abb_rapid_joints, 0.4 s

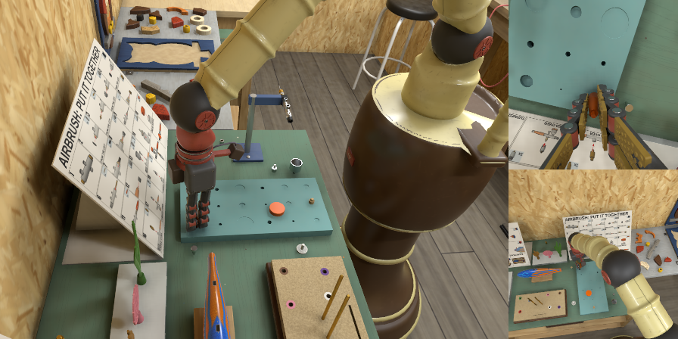R joints -26 34 30 69 0 46 6, 644 297 44, 0 1 -100, -34 94 0, 13. Torso joints 256. Base. Camera 634 854 713, -13 -72 -68, -99 9 10
MoveAbsJ [-25.7,34.2,30.2,69.3,0.3,45.6,5.7], vmax, fine, tool0;
g_MoveTo 13.1;
Set_torso [256.3];
Set_base [0.0,0.0,0.0];

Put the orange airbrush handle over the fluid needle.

MoveAbsJ [-25.1,31.9,29.7,70.5,1.0,47.2,4.7], vmax, fine, tool0;
g_MoveTo 9.5;
